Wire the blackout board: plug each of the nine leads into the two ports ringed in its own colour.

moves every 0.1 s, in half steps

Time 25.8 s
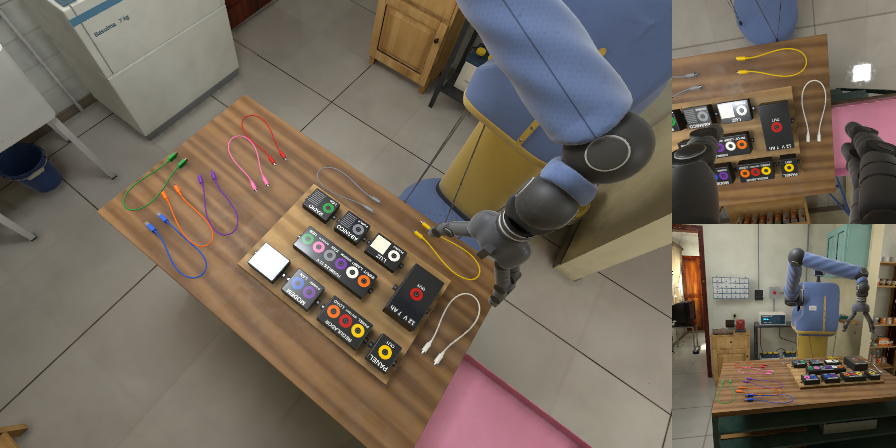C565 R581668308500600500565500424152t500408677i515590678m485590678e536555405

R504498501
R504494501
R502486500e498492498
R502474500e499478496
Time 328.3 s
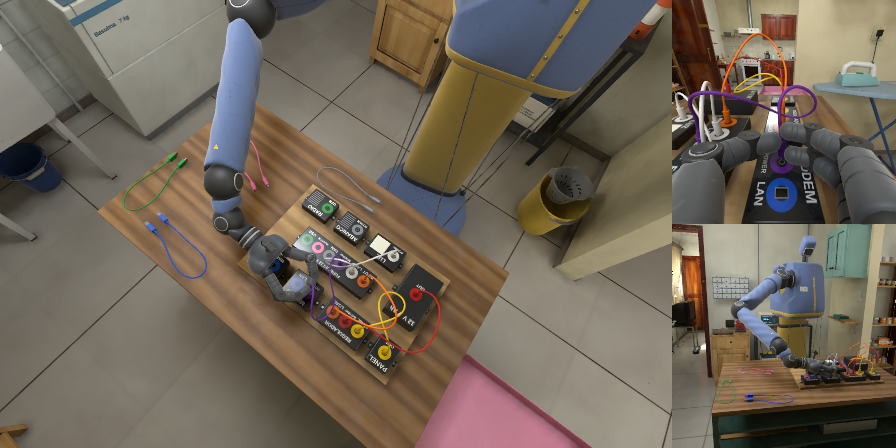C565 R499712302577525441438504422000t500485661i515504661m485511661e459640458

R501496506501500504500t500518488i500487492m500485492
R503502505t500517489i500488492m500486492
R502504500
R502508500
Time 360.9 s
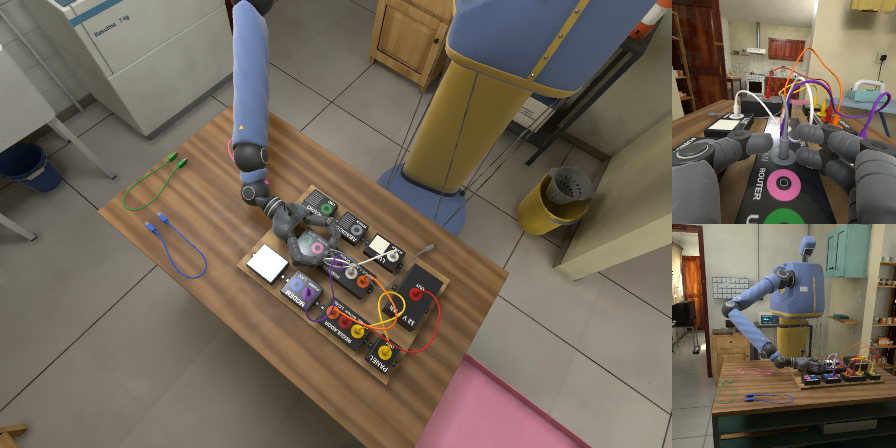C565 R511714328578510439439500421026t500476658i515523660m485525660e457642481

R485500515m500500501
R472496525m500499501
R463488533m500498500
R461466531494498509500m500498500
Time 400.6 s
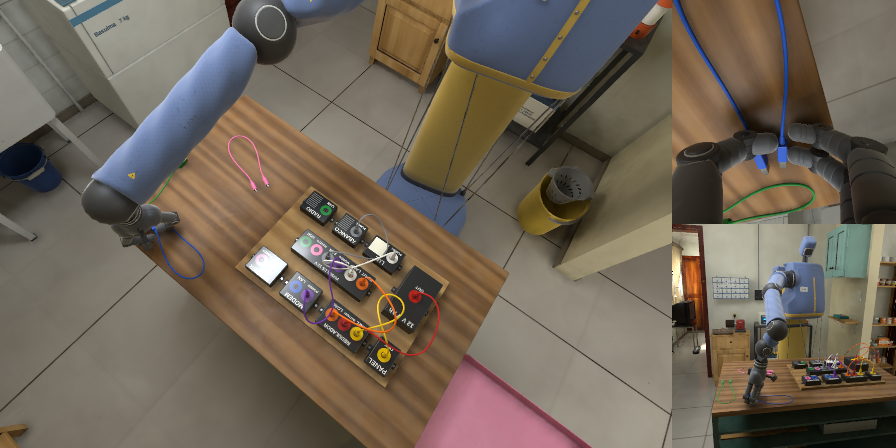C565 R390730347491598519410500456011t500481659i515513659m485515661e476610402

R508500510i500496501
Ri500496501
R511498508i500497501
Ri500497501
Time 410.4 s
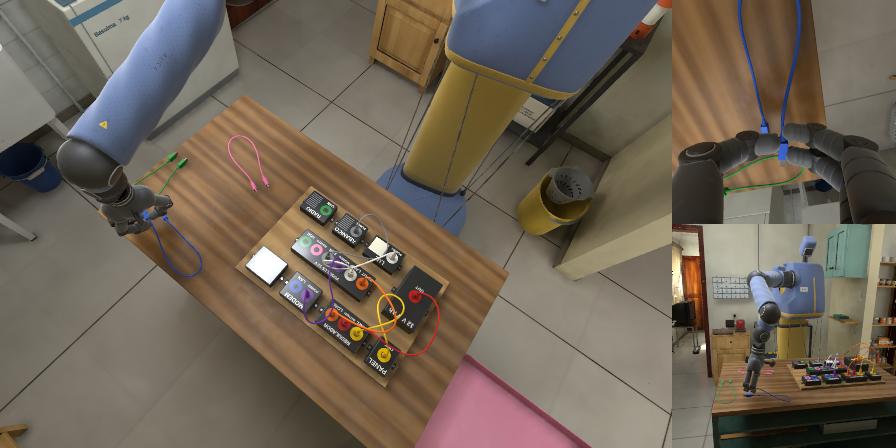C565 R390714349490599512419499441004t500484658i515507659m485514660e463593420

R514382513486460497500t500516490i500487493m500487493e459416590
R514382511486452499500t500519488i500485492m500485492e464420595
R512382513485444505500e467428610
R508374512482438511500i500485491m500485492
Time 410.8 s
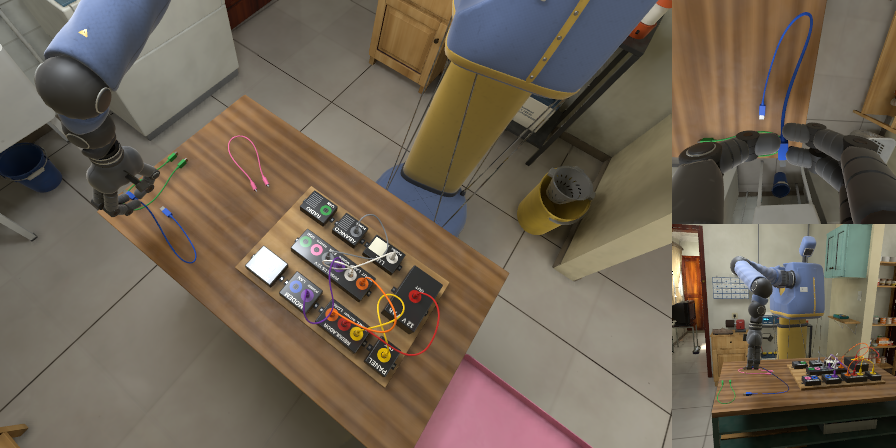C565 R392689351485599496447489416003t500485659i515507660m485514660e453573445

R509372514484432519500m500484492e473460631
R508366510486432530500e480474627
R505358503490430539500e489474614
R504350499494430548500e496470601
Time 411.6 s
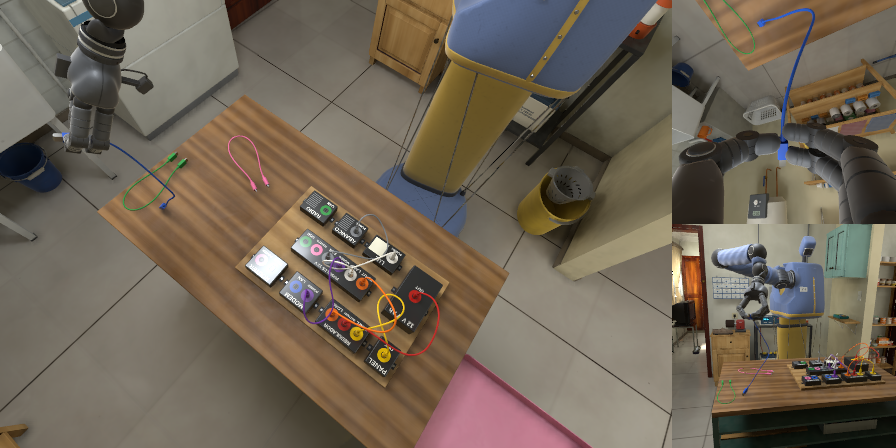C565 R392636350448578464546490412003t500484659i515507660m485513660e449560489

R507428493531454559500
R512438492530460553500
R517438495524470544500
R520438500514480531500e503492517
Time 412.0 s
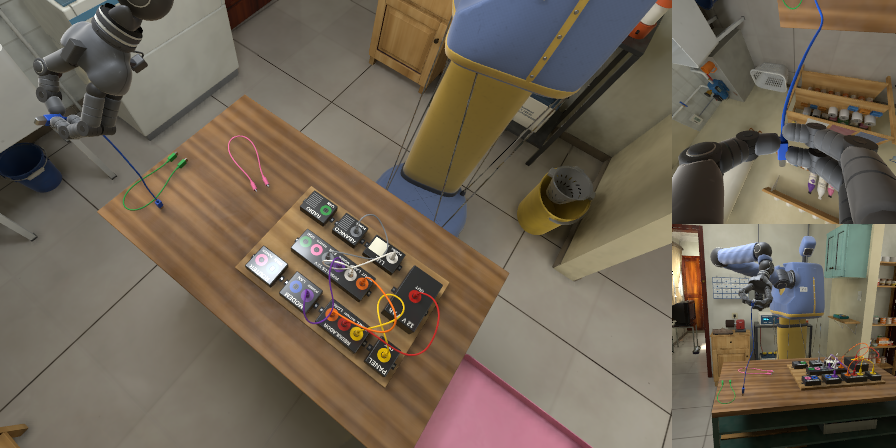C565 R394620349431561460567531432003t500484659i515507660m485513660e449558492

R522444500505488517500e503492517
R520458500500492510500t500518489i500485492m500485492
R518474500t500515491i500488494m500488494
R518490500500498502500i500489494m500489494
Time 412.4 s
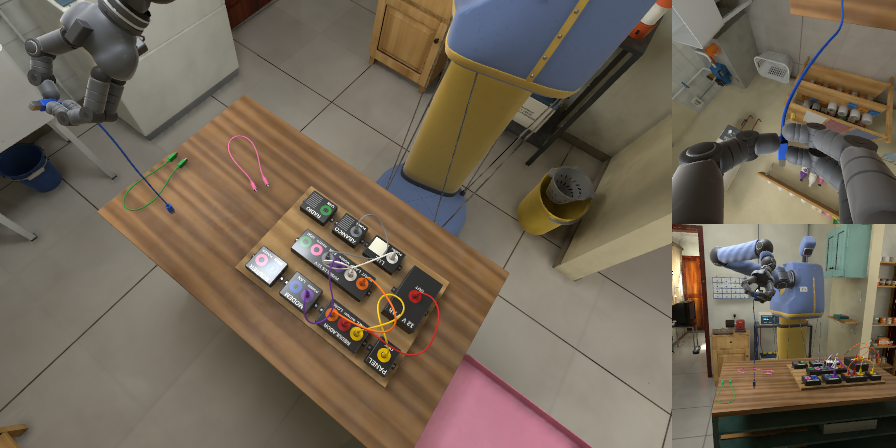C565 R397613349429556457568536436003t500484659i515507660m485513660e450557495

R519510498502498500500t500515491
R518534500504496499500
R518560502509498498500
R516582501511498496500
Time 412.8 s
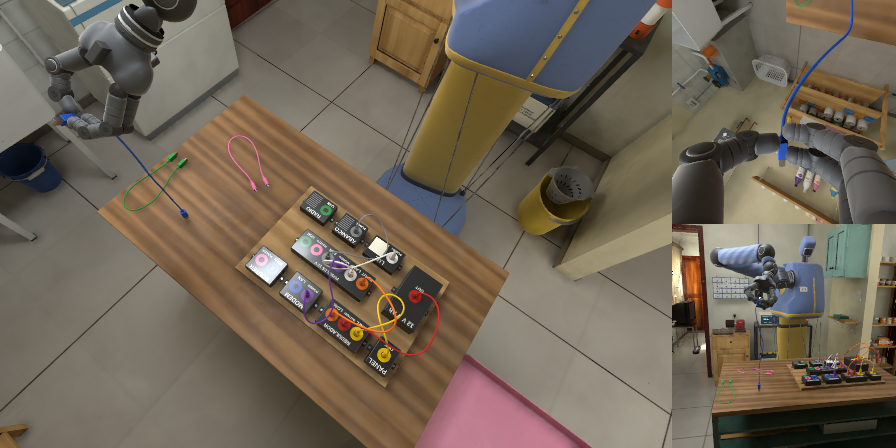C565 R400620348431558458569538439003t500484659i515507660m485513660e450558493

R520590500506500493500
R522586500496504489500
R531572500481508484500
R541562498466514479500
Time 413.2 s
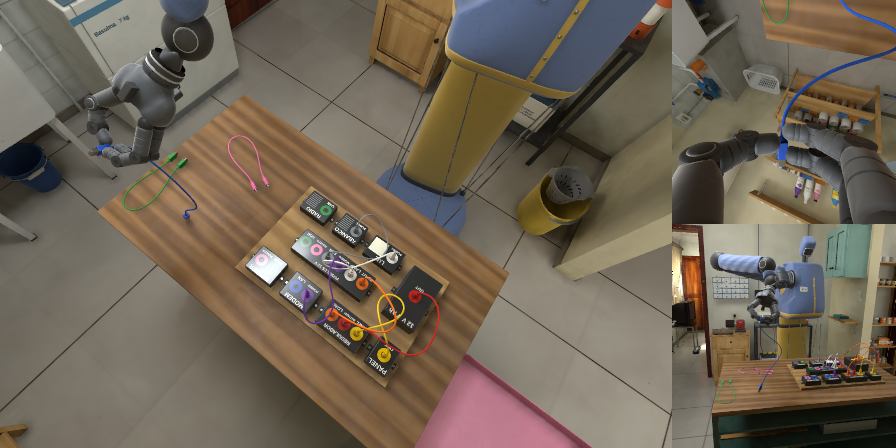C565 R405639348434562458570531436003t500484659i515507660m485513660e448564492

R549554498452518474500i500488493m500488493
R559548492443520468500t500517489i500486492m500486492
R563548490440520463500t500519488i500485492m500485492
R566550489441520461500t500520487i500484491m500484491
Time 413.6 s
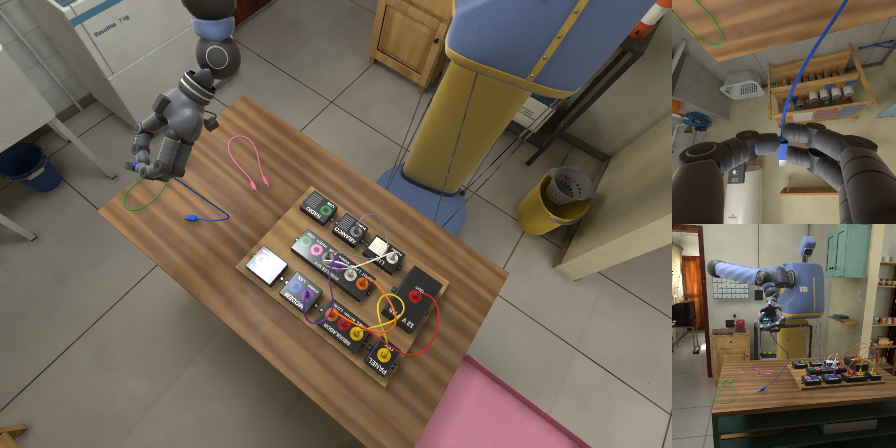C565 R418652346441557443559482421003t500484659i515507660m485513660e448575501

R568550487439520457500
R568550487440520455500e503538537
R568550487441522451500
R568548485443522448500
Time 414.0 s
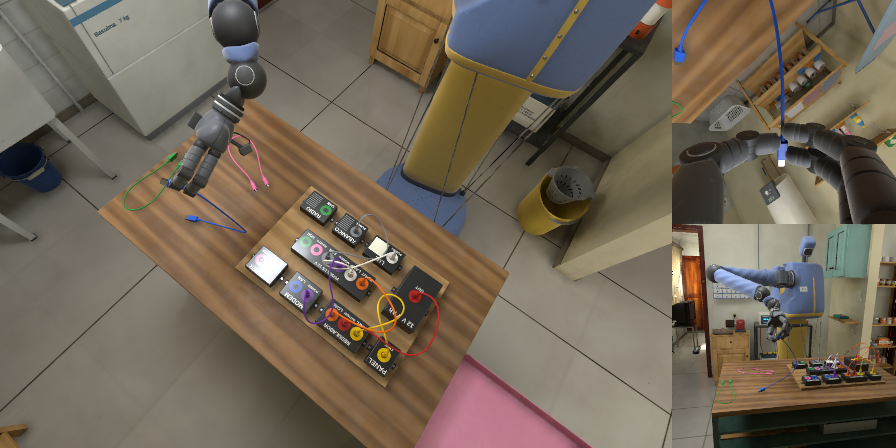C565 R430662342447550431535439429003t500484659i515507660m485513660e448583507

R568554485444522446500
R569560483443522441500
R568566485445524440500e496534471
R569574483445526438500e495540452
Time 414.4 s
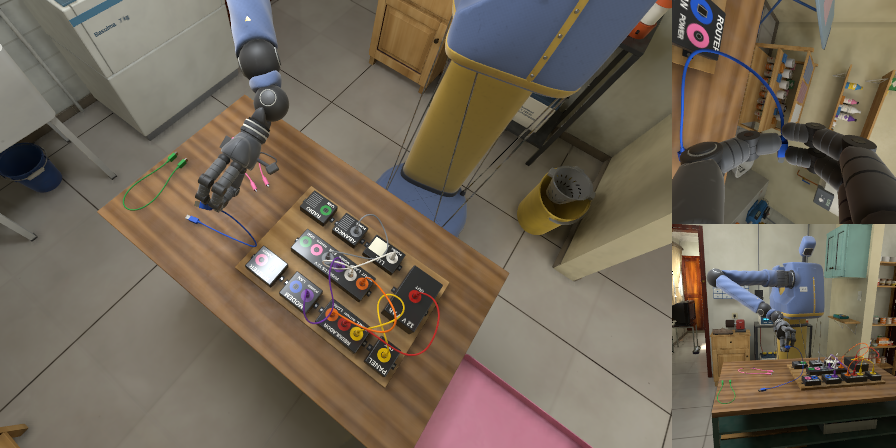C565 R444675339453542422491410457002t500485659i515507661m485512660e447590503

R569578481444528435500e497548436
R569580483446528434500e498558428
R569572483445530432500e503568425
R571564482443532431500e509582418
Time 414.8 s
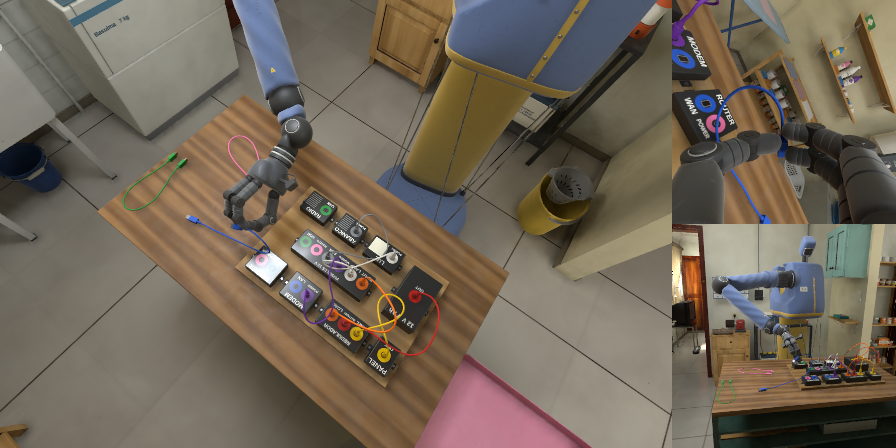C565 R458691335453533418442418500002t500485659i515507661m485512660e447601489

R571552480441534431500e514590411
R572542478441534431500e521596406
R568534477442534435500e529600410
R560532477447534440500e536602413
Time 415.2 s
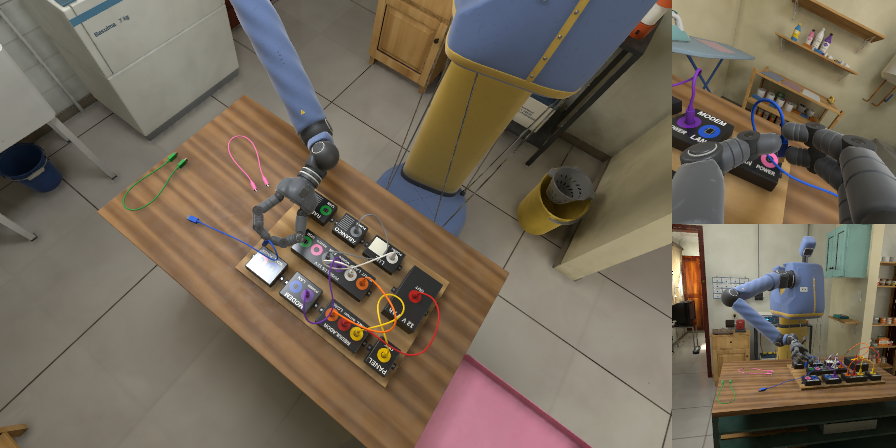C565 R473702330447524419416473547002t500485659i515507661m485512660e451620470

R544530474459530453500e538590424
R524526470471522472500e533568437
R504518468484514487500e524540452
R490510467
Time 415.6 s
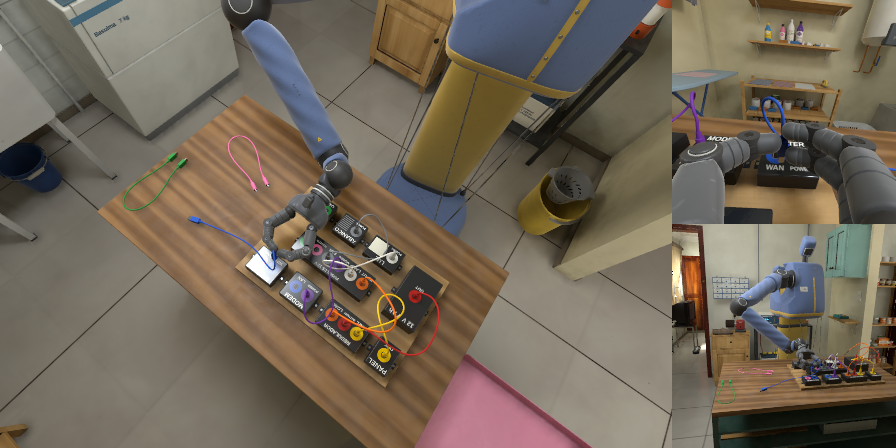C565 R476708325440521423421498561002t500485659i515507661m485512660e457635457

R485502472
R489496483
R496494491
hold
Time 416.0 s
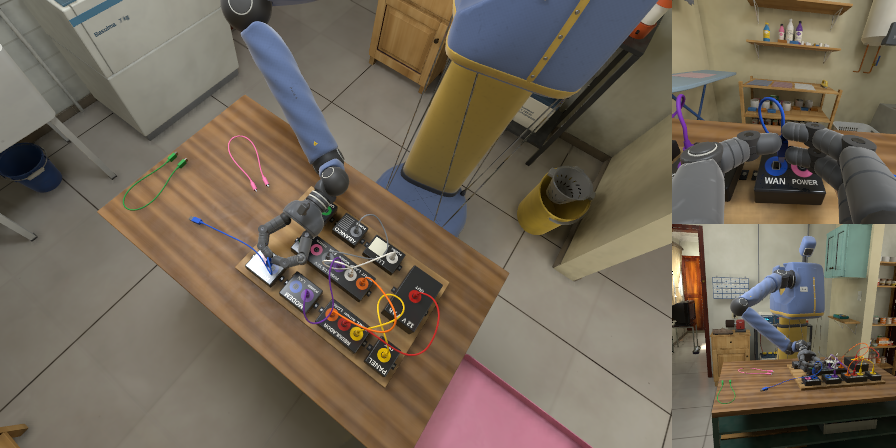C565 R473708320440521423421498562002t500485659i515507661m485512660e457635456

hold
hold
hold
hold
R502498500
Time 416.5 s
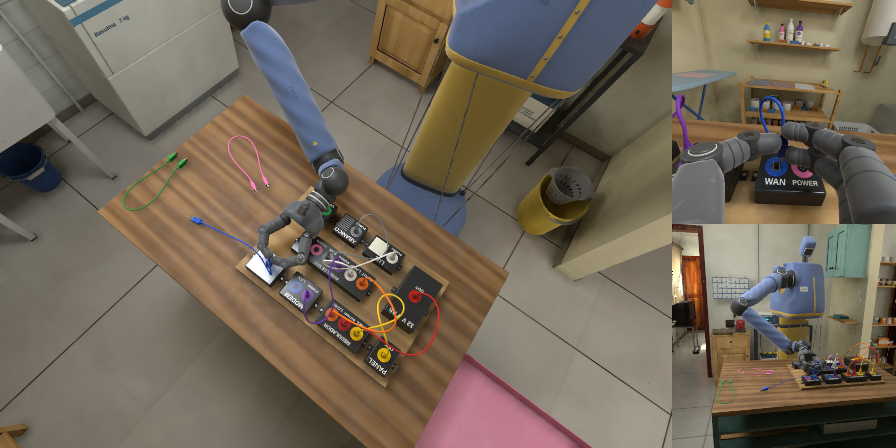C565 R473708320440521423421498561001t500485659i515506661m485513660e457634456

hold
hold
R504496501
hold
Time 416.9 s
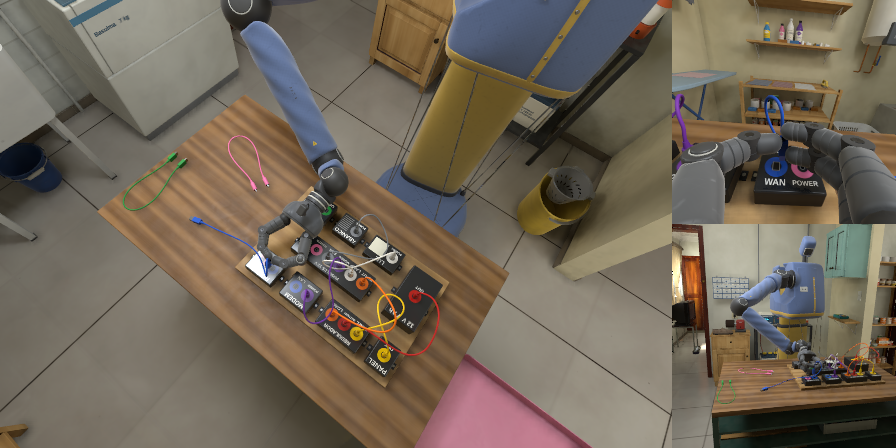C565 R473708320440521423421498561001t500486659i515506661m485513661e457634456

Rt500520487i500484489m500483490
hold
hold
hold
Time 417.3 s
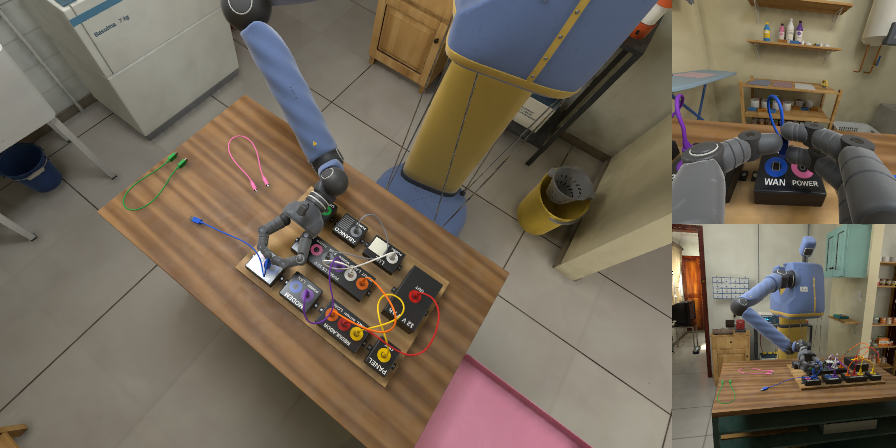C565 R473708320440521423421498561000t500486659i515505661m485513661e457634456

hold
hold
hold
hold
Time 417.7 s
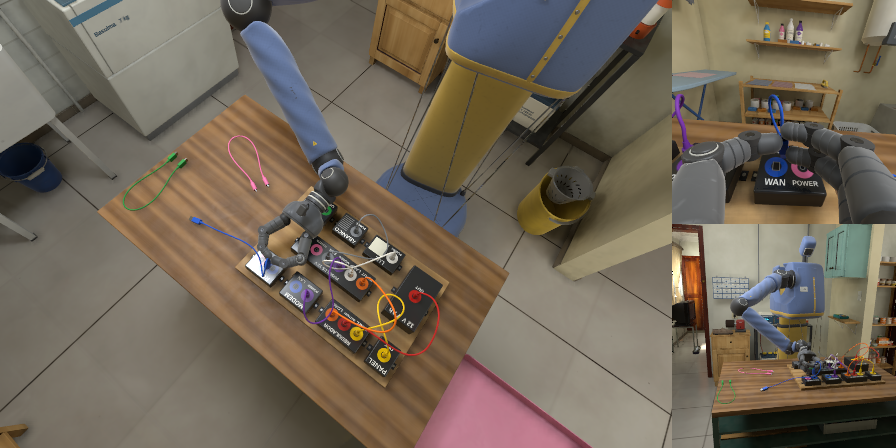C565 R473708320440521423421498561000t500486659i515505661m485513661e457634456

hold
hold
R504496501502500498500
R506496499508498491500
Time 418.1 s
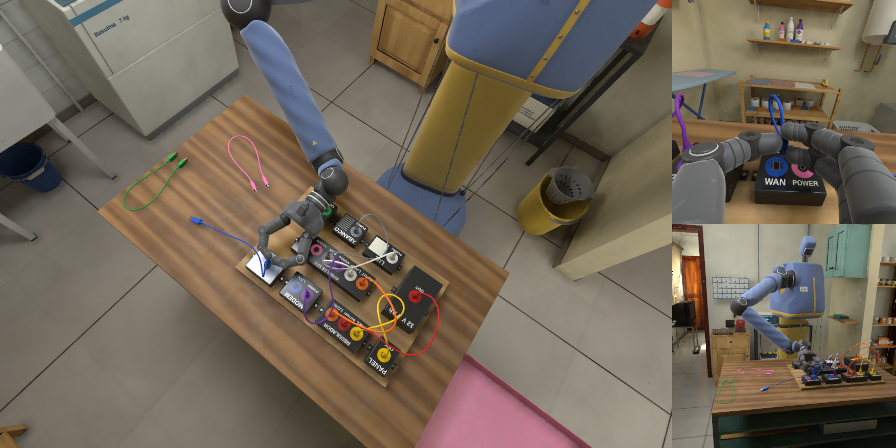C565 R473708320440522423421498561000t500486659i515505661m485513661e457634456

R509496498513496484500
R508494500516496483500e477468561
R508494502516496483500e482482566
R507496504513496486500e489492555
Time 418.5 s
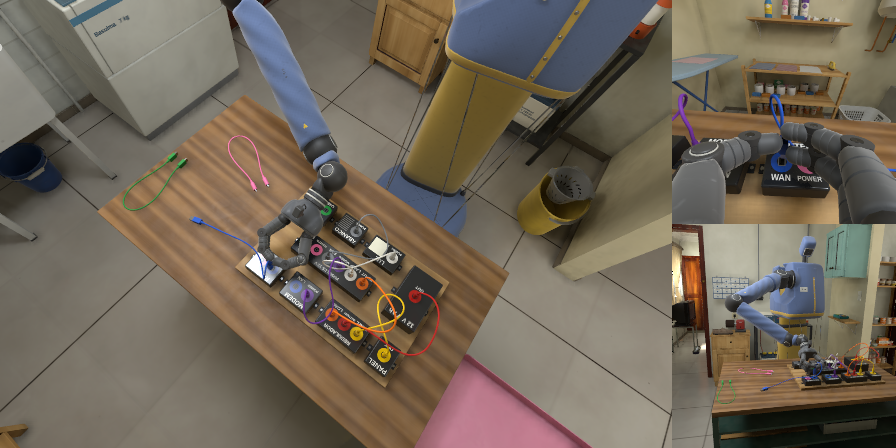C565 R474708319445537425420501560000t500486659i515505661m485513661e454629465

R505496503510496490500e493496544
R509496498508496491500e499514543
R506498499508496491500e508540551
R504498503506498493500t500518488i500486491m500484491e512550551
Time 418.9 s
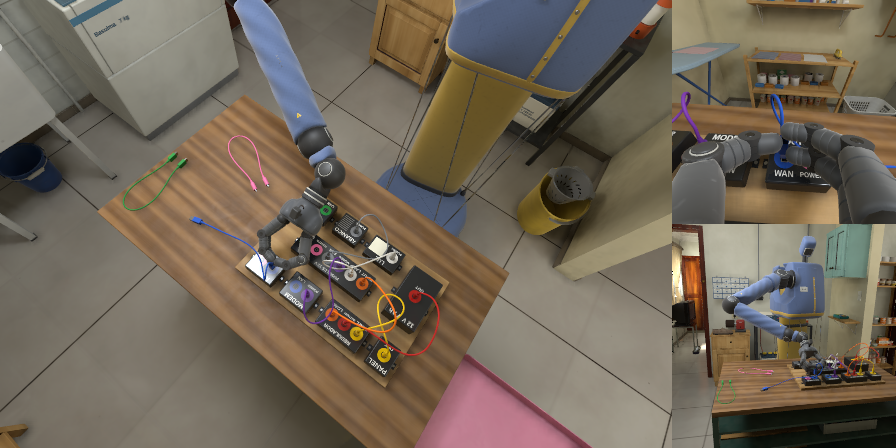C565 R475709319448543426419503558000t500486659i515505661m485513661e454633474

R501500504503498496500t500515490i500488492m500486492e511540535
R502504502t500515491i500488493e509526518
R500506498e508522510
R501508496e507520506
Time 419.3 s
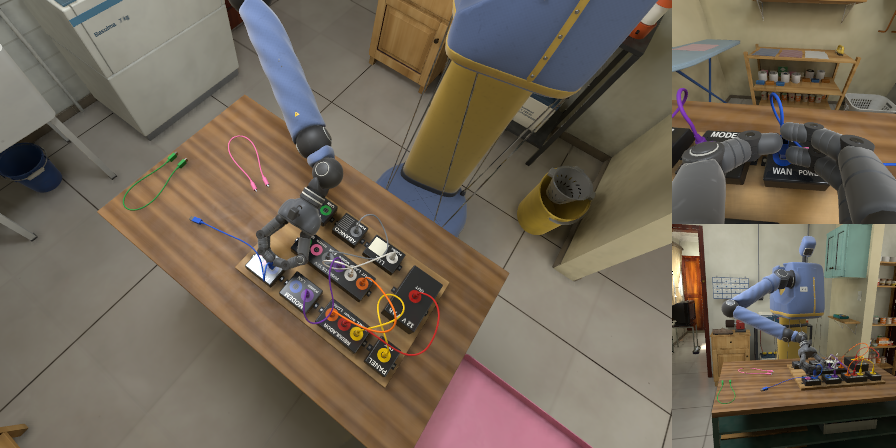C565 R475710319450545426418503558000t500486660i515505661m485513661e456639479

R501508496e507520506
R500506498e509522506
R504496503t500517488i500486490m500484491e498494500
hold
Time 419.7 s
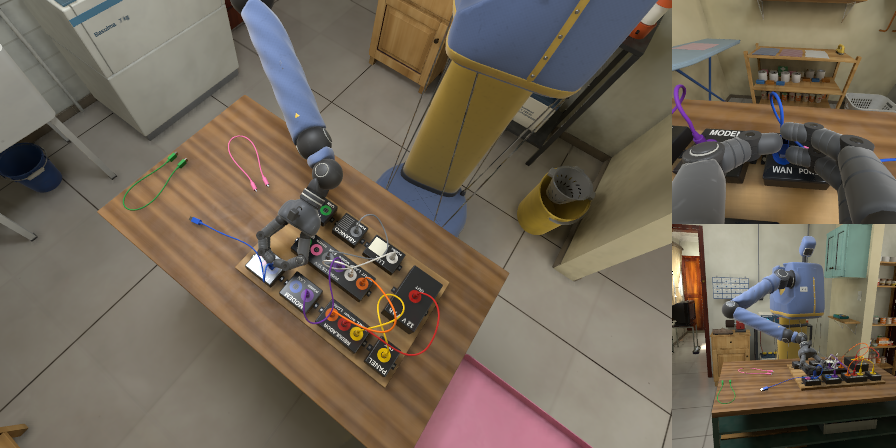C565 R475711319450545426418503557000t500486660i515505661m485513661e457642479

hold
hold
hold
hold
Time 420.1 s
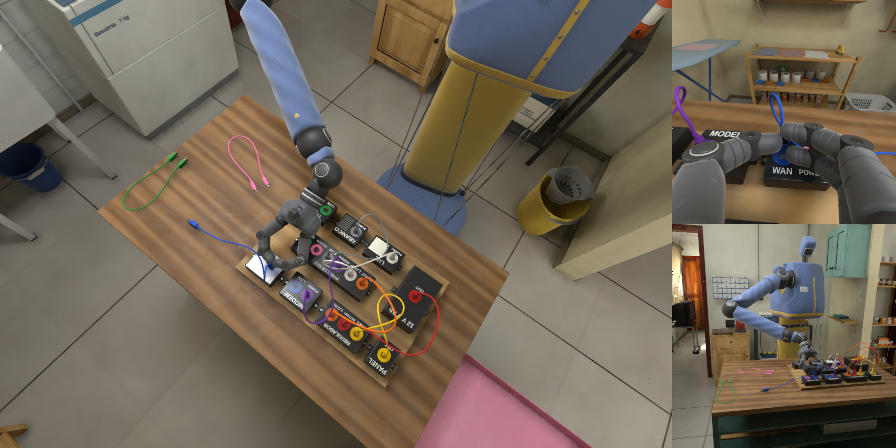C565 R475711319450545426418503558000t500486660i515505661m485513661e456641479

Rt500515490i500488492m500486492
hold
hold
hold
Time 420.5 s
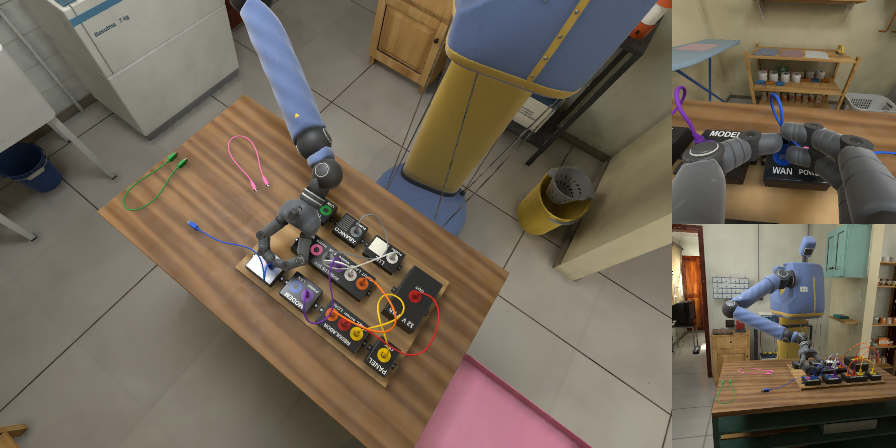C565 R475711319450545426418503558000t500486660i515505661m485513661e456641479

hold
hold
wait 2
R502494500e504512509
R504494501e505516513
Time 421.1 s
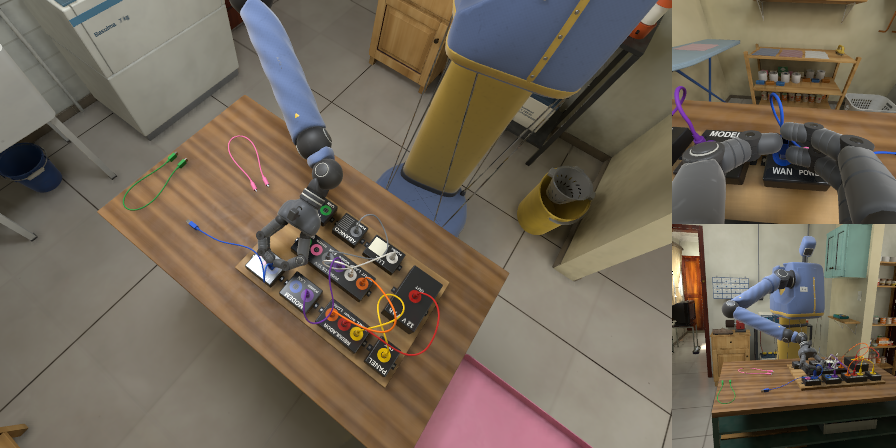C565 R475710319450545426418503558000t500486660i515505661m485513661e457641479

R504496503e508520512
R504498503e508520510
R504504503e508520510
R502506500e509520508
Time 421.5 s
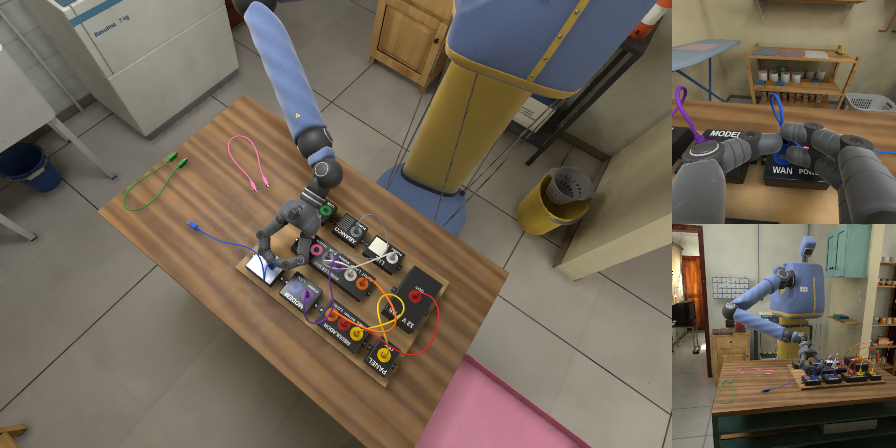C565 R475711319450545426418503558000t500486660i515505661m485513661e458645481

R504508501e509520508
R504508503t500517489i500487491m500484491e509520508
R502510502t500518487i500485490m500483490e509520508
R502510500t500520486i500484489m500482489e511520508
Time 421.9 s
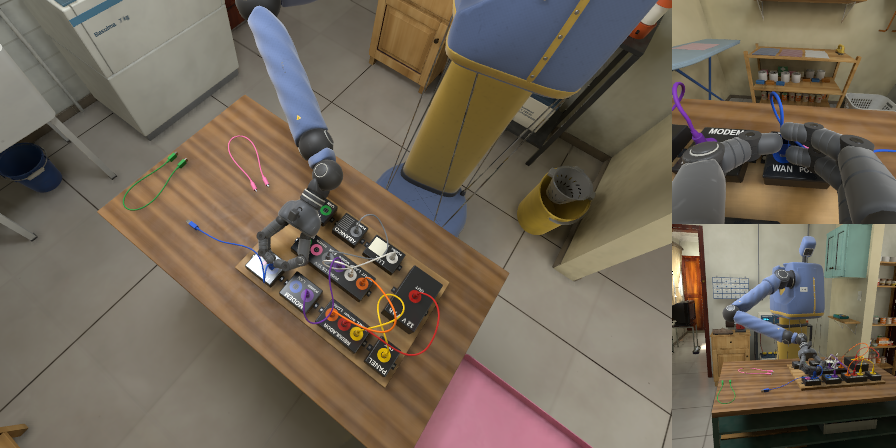C565 R475712319450545426418503558000t500486660i515505661m485513661e460649483

R504514503e511522508
R502496500e498496502
hold
hold
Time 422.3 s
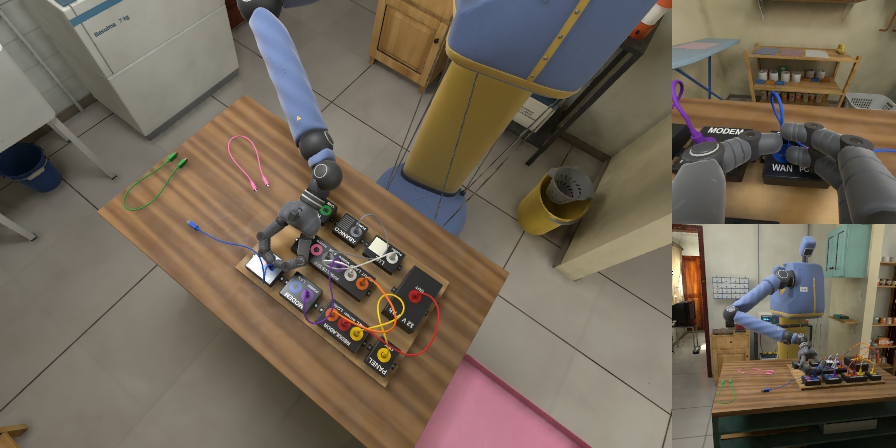C565 R475713319450545426418503558000t500487660i515505661m485513661e460650483

R504494503
hold
hold
hold
hold
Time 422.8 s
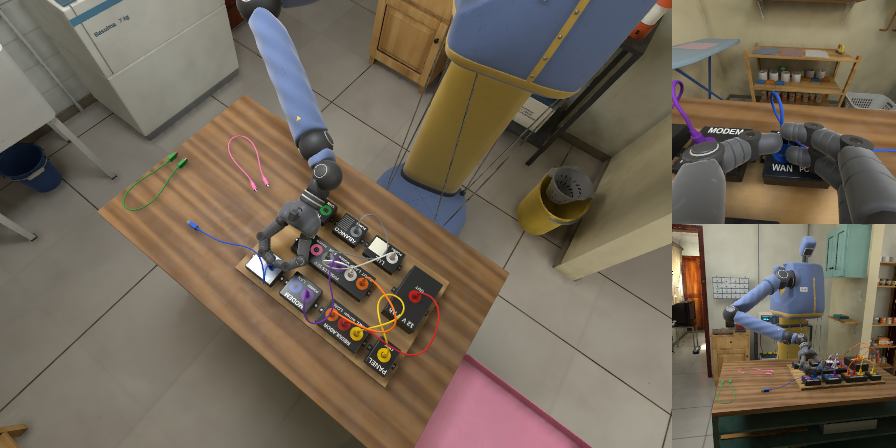C565 R475713319450545426418503558000t500486660i515505661m485513661e460650483

R504496503502502500500e505512505
R504500503e509520508
R504506503e511522508
R504510503e511520506
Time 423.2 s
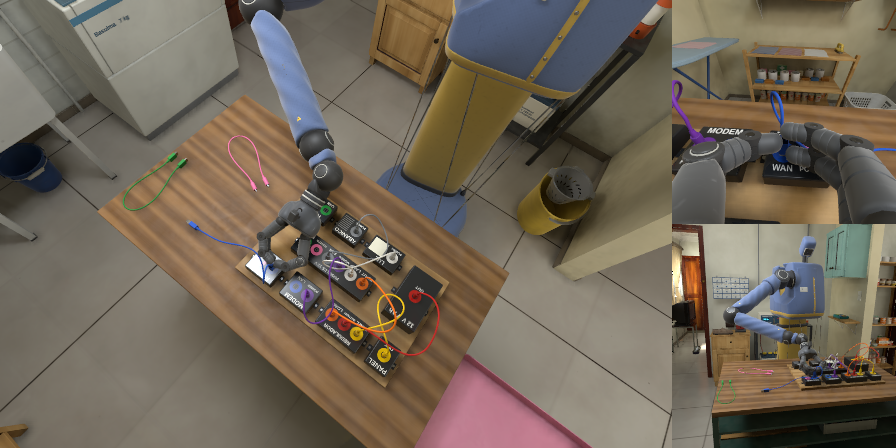C565 R475713319449546427419503558000t500486660i515505661m485513661e462653484

R504516503e513522509
R504520503e513524509
R504522503e513526509
R504524503e511522506
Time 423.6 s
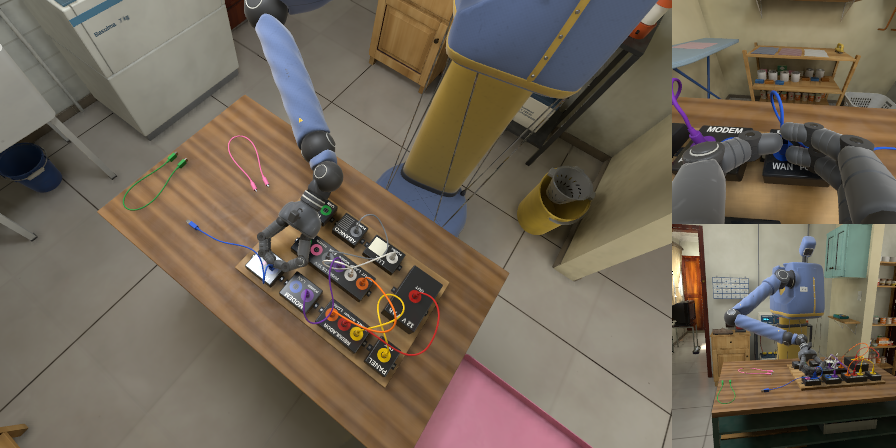C565 R475713319449545427419504558000t500486660i515505661m485513661e464657485

R504530503
R504534503
R502500500500500500500
R502498500502500500500
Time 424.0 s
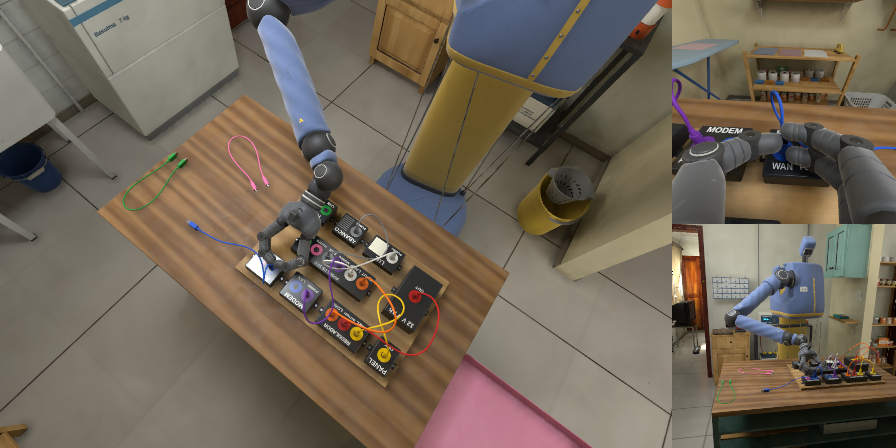C565 R475713319449545427419504558000t500486660i515505661m485513661e465658486

hold
hold
R504500501
hold
hold
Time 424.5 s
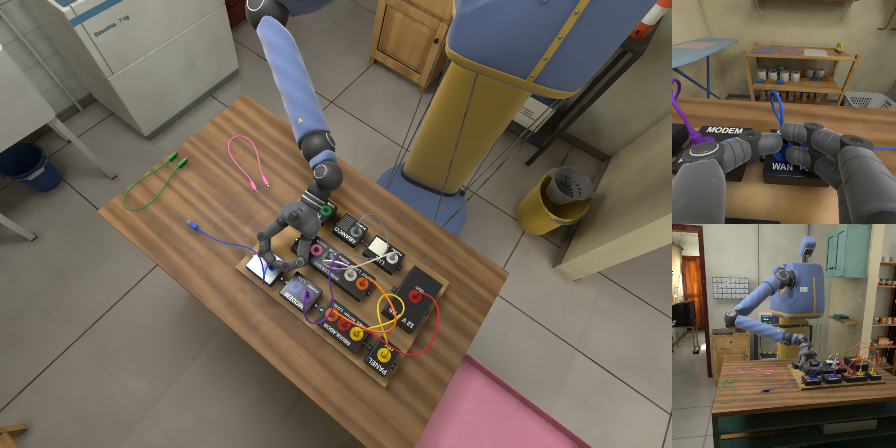C565 R475713319449545427419503558000t500486660i515505661m485513661e465658486

R504500503t500517488i500488491m500485491
Rt500505494i500501496m500496495e505508507
Rt500492499i500515499m500508498
Rt500487501i500519500m500511499
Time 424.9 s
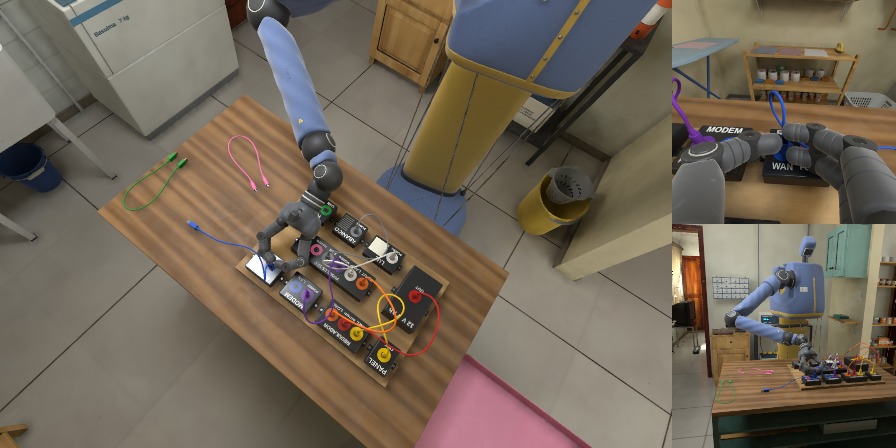C565 R475714319449545427419503558003t500486658i515509660m485514659e465659486

Rt500486503i500518500m500512501
Rt500493500i500510500m500507500
Ri500503500m500502500
Rt500501499
Ri500499500
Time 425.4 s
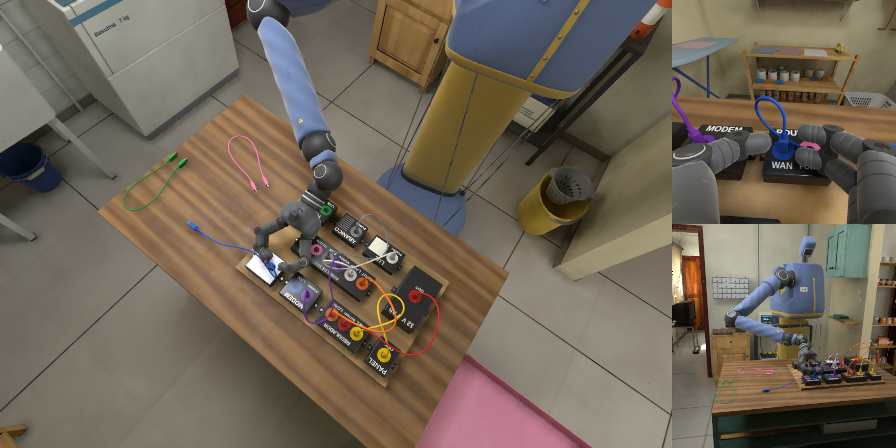C565 R475714319449545427419503558028t500474659i515525660m485524660e465659487

hold
R504496501e505508505
Re509514508
hold
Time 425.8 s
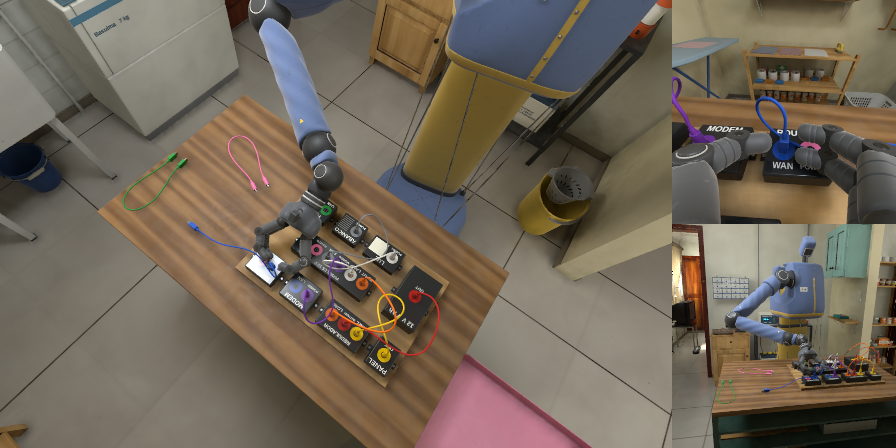C565 R475714319449545427419503558028t500474659i515525660m485524660e466661487

R504498503
R508498510
R516498520
R526492532502498500500
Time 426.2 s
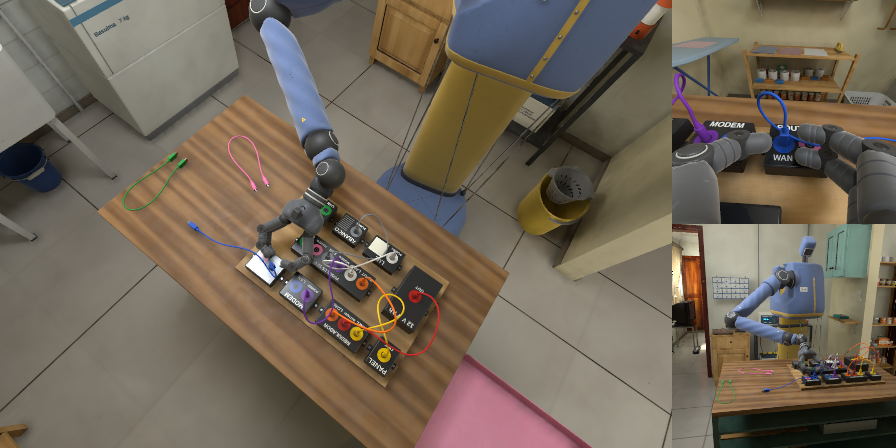C565 R477714322449546427419503558027t500474659i515525660m485524660e466661488

R533482539
R531460537500490508500
R523434527505476517500
R504416519512462531500e458410547
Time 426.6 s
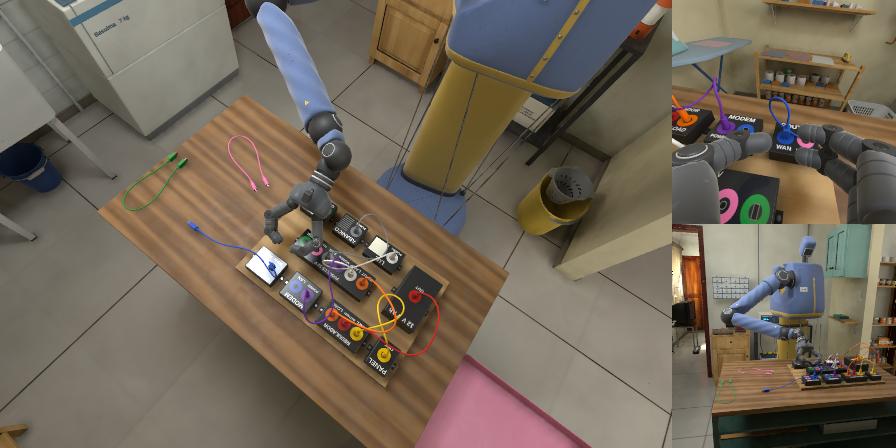C565 R482706328453544424414497551027t500474659i515525660m485524660e463655495

R480414516520452543500e451384551
R453434519527450548500e454378554
R427460528533452548500e464384554
R405482536538458544500e474396550
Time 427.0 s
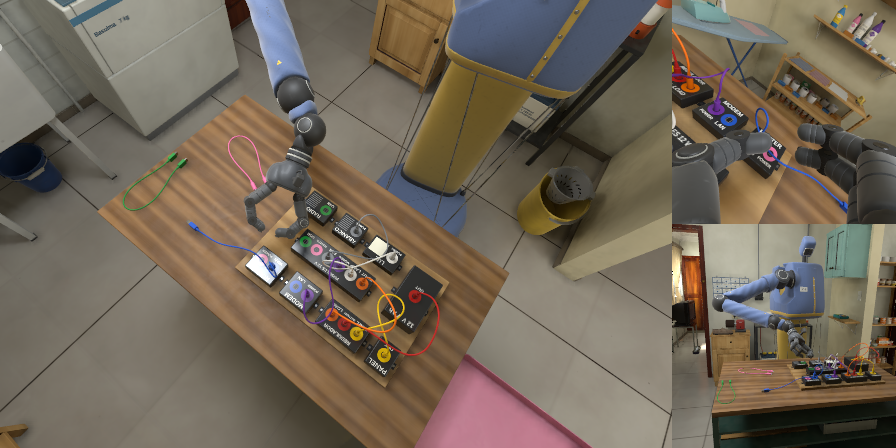C565 R471693333467547418411456512027t500474659i515525660m485524660e455632505

R392490541541462541500e479404543
R387492542540466535500
R385492544541470529500
R387494544542474523500
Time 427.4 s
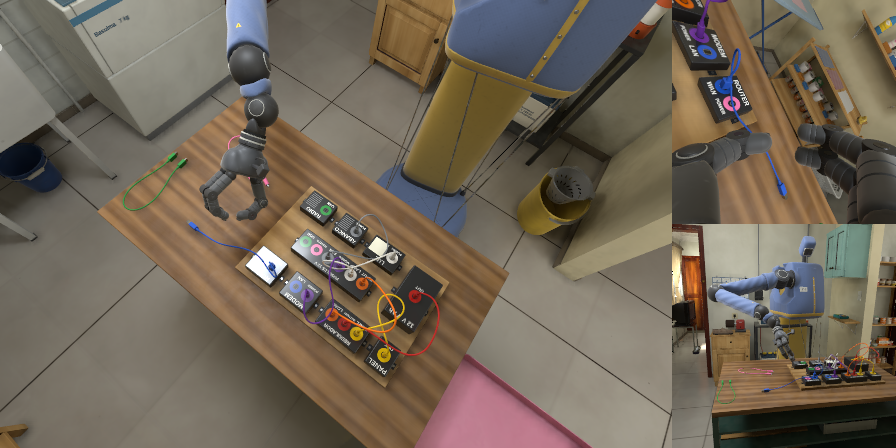C565 R447693342472562426426438476027t500474659i515525660m485524660e451616513

R387494544543476519500
R392496541544478515500
R390494541545480511500
R405500534548480506500
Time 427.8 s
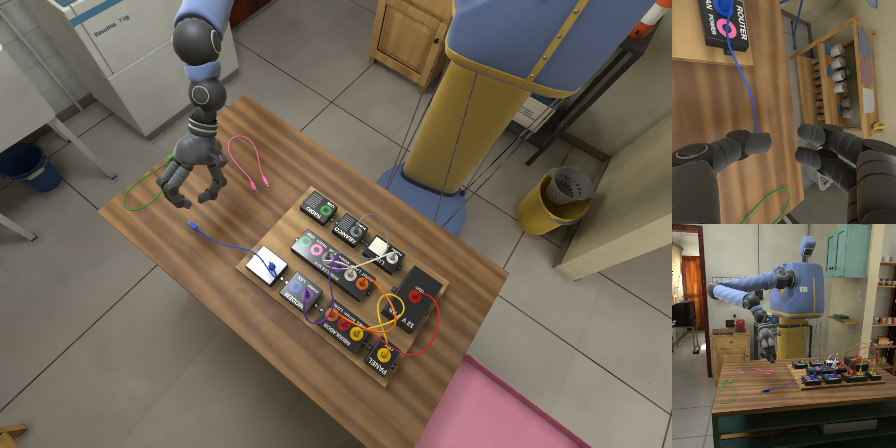C565 R426693351476577441437441449027t500474659i515525660m485524660e450611510

R421510529554480505500e489512402
R450528516558478504500e491518363
R474546507563480503500
R494556501563482503500
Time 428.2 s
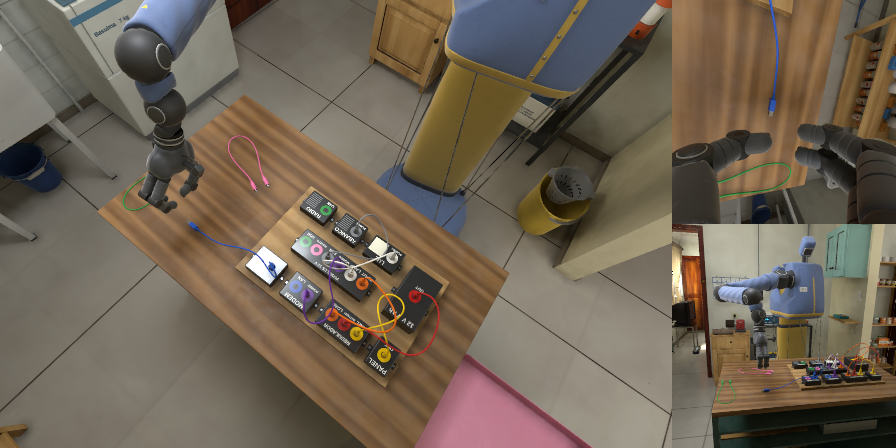C565 R413700356482594472449466421027t500474659i515525660m485524660e448614487

R503550496551486502500e512510349
R505546497538492504500e513496378
R504542499532496504500e512474392
R506540499528496504500e513466396
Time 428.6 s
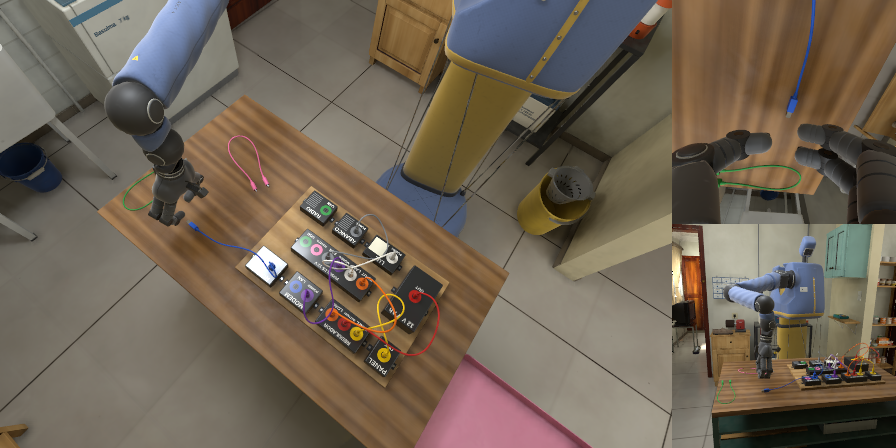C565 R412712357482598502456494410027t500474659i515525660m485524660e450612462

R503530496520498504500e512472419
R502524498512500502500e511486447
R502512500e506494469
Re505504487
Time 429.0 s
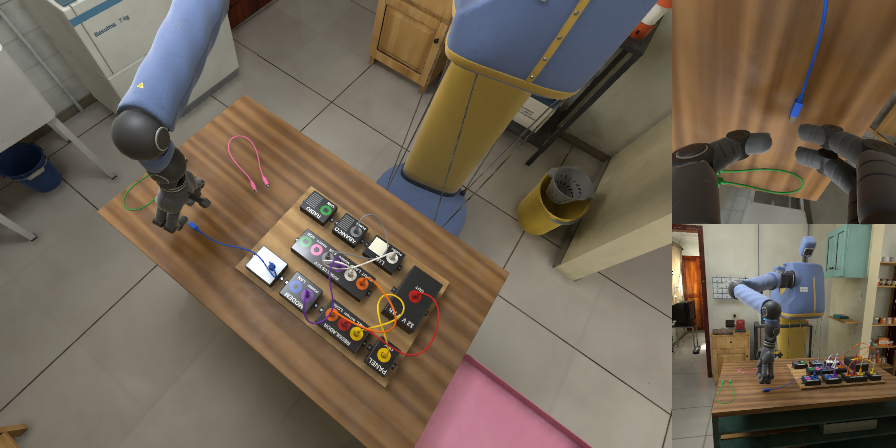C565 R412717357481598510457500410027t500474659i515525660m485524660e452607451

hold
hold
hold
hold
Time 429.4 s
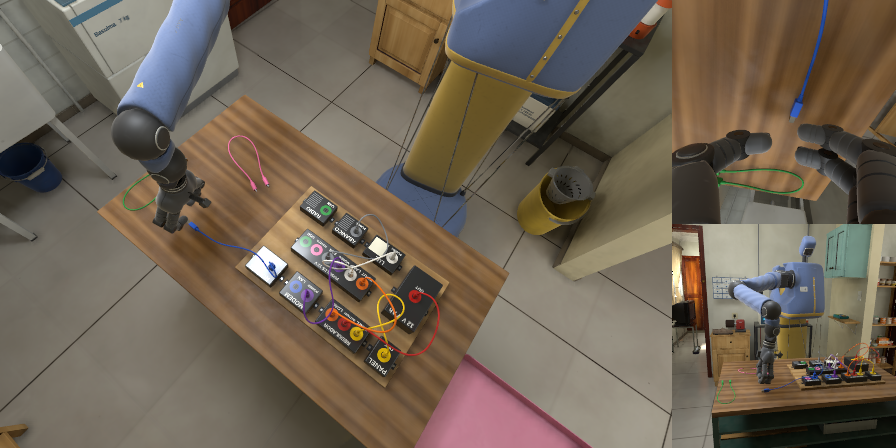C565 R412717357481598509457500410027t500474659i515525660m485524660e452608451

R504484499t500498500i500501500m500502500e500486488
R504468501e498464491
R504440501496498501500e492446509
R504422501490498498500e489436524
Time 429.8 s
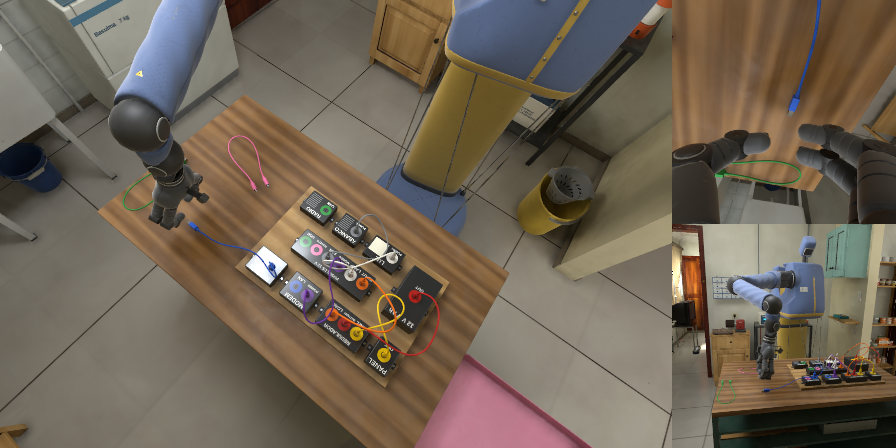C565 R412711357481598508457499410030t500473659i515525660m485526660e451600453

R511422498480504490500e486442548
R520438494469510481500e484466568
R533466486463514470500e485498583
R546484477459514461500e491522582
